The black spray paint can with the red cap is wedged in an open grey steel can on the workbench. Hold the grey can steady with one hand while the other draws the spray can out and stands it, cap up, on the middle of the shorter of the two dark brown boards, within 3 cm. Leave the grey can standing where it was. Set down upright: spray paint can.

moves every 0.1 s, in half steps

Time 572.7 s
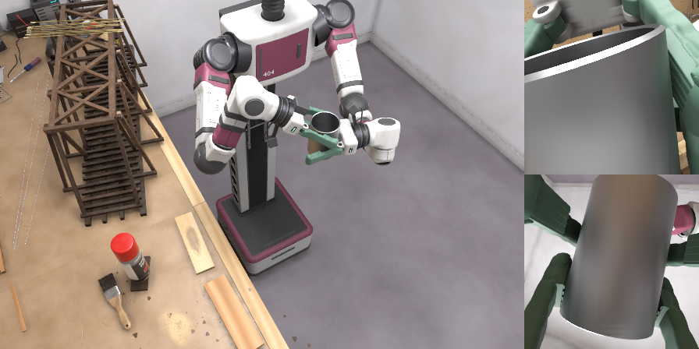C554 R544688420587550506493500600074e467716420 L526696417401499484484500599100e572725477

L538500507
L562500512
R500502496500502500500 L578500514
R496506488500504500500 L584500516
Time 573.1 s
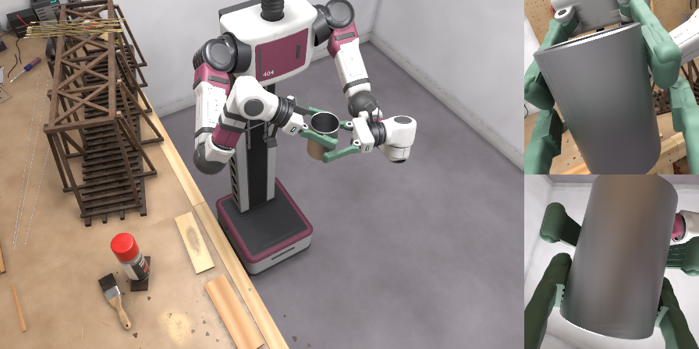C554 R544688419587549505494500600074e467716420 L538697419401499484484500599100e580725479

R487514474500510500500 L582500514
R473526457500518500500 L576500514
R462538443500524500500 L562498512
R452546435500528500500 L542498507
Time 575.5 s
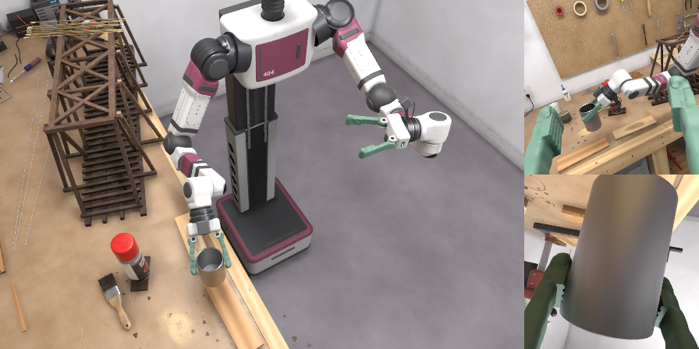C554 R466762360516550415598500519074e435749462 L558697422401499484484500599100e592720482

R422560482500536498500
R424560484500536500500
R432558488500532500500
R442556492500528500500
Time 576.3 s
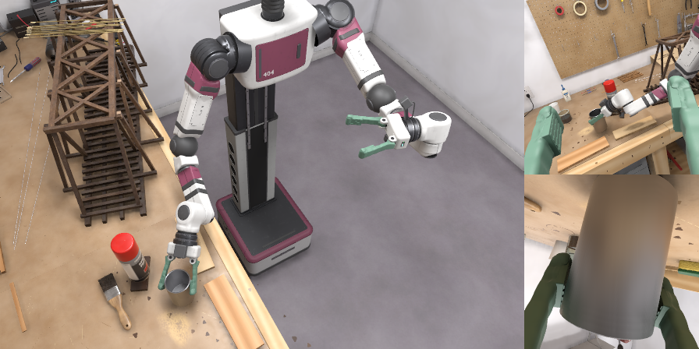C554 R441785355485550415598500482074e440751462 L558697422401499484484500599100e592720482

R498506502
hold
hold
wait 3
R500498500 L502500500
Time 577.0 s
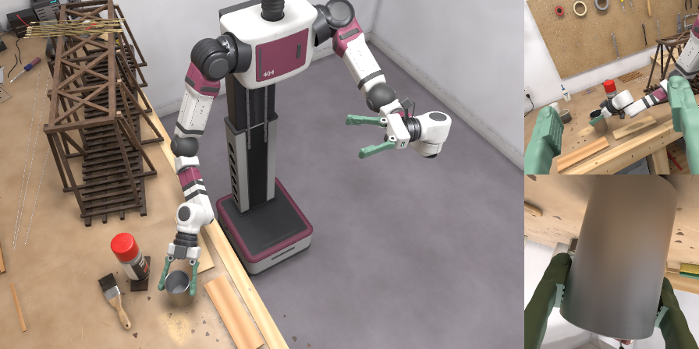C554 R441786356484550415598500481074e440751462 L558697422401499484484500599100e592720482

hold
hold
hold
R500500500
R498504500
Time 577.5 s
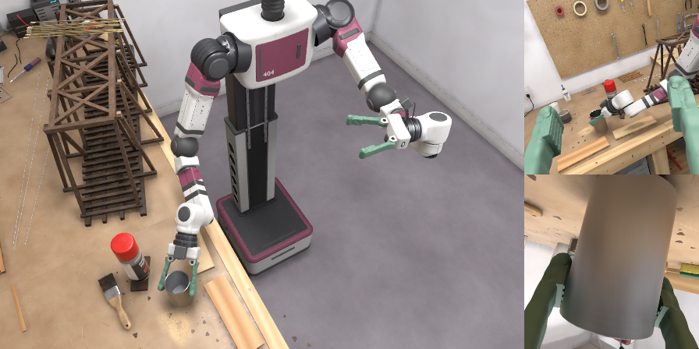C554 R441787355484550415598500481074e440751462 L559697422401499484484500599100e592720482

R498508502
R498510502
R500510502
R500508500
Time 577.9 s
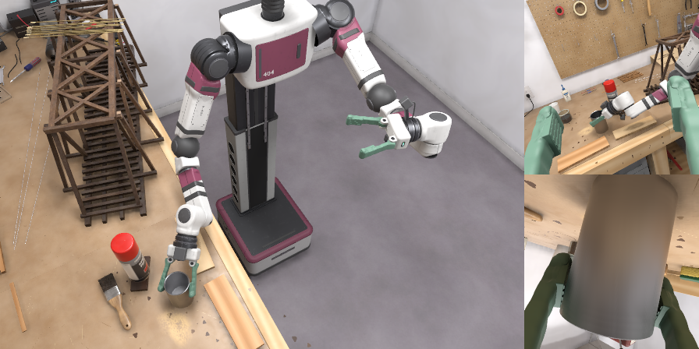C554 R441789355484550415598500482074e441751461 L559697422401499484484500599100e592720482

R500510502
R500514502
R500502500
hold
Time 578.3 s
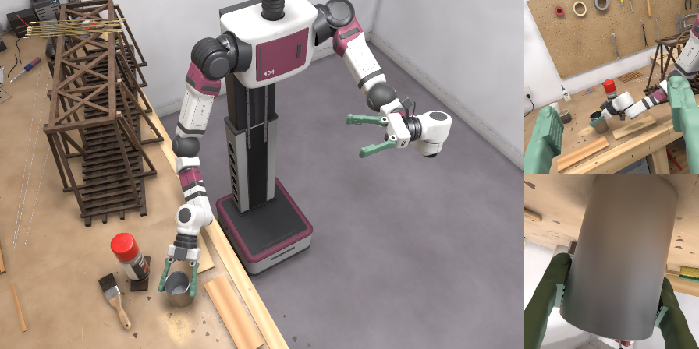C554 R441789355484550415598500481074e441751461 L559697423401499484484500599100e592720482

hold
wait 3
R500500502500500500525
hold
hold
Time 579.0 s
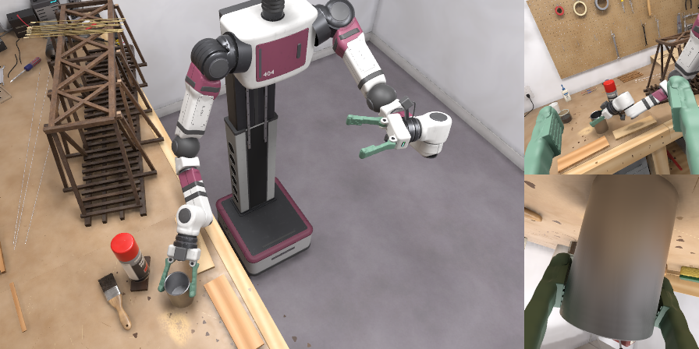C554 R441789355484550415598500482074e441752461 L559697422401499484484500599100e592720482

hold
hold
hold
hold
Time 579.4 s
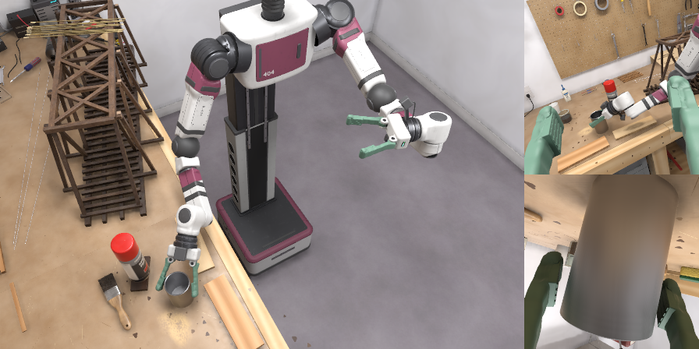C554 R441789356484550415598500481093e441752461 L559697422401499484484500599100e592720482

hold
R500498502
R502494510
R503488520
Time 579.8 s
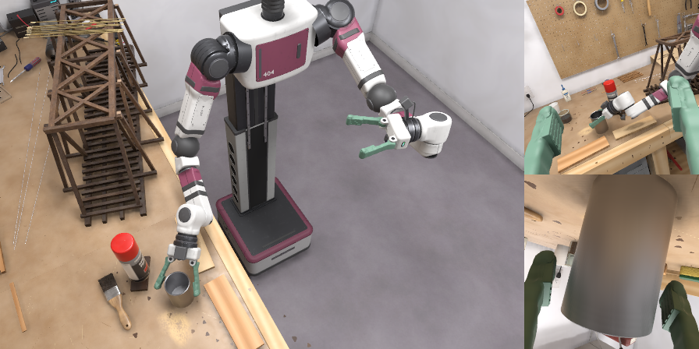C554 R441788356484550415598500482099e441752462 L559697422401499484484500599100e592720482

R507476538
R509466550
R508460556
R510456558
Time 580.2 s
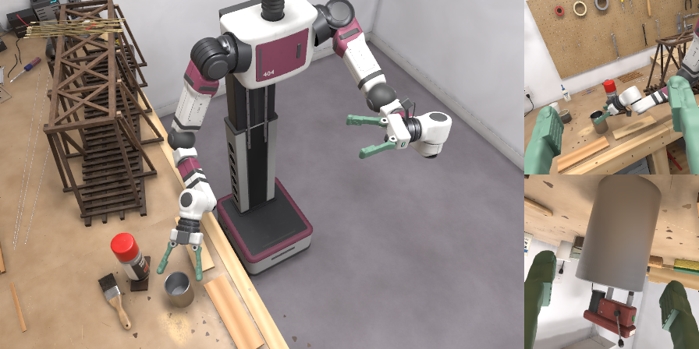C554 R443781366484550415598500482099e436753472 L559697422401499484484500599100e592720482

R511454554
R509456546
R507466532
R503478520
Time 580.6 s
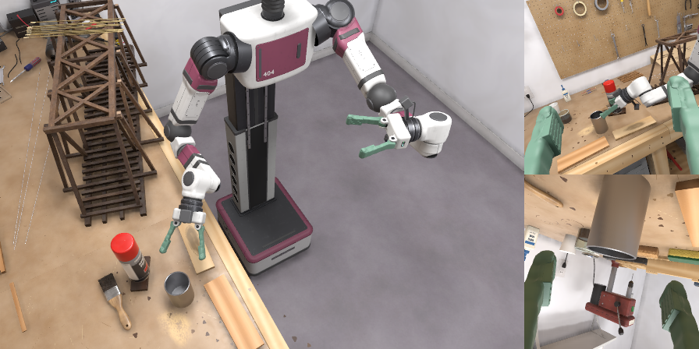C554 R445772377484550415598500482099e432753480 L559697423401499484484500599100e592720482

R500490508
hold
R500500500
hold
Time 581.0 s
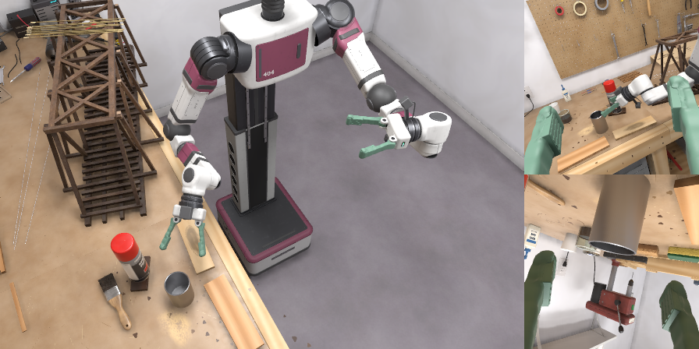C554 R445771378484550415598500482099e432753481 L559697422401499484484500599100e592720482

hold
hold
hold
hold
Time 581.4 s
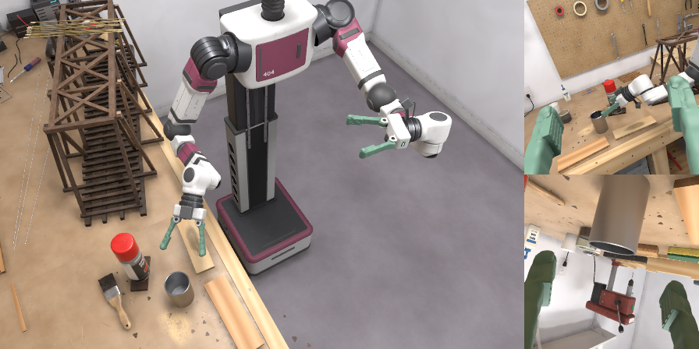C554 R445771378484550415598500481099e432753481 L559697422401499484484500599100e592720482

hold
hold
hold
hold
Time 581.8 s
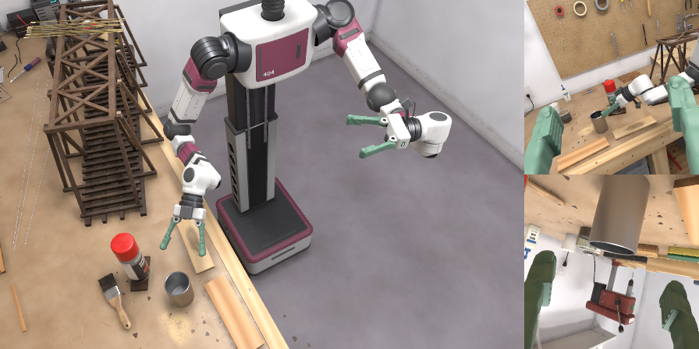C554 R445771378484550415598500481099e432753481 L559697422401499484484500599100e592720482

done
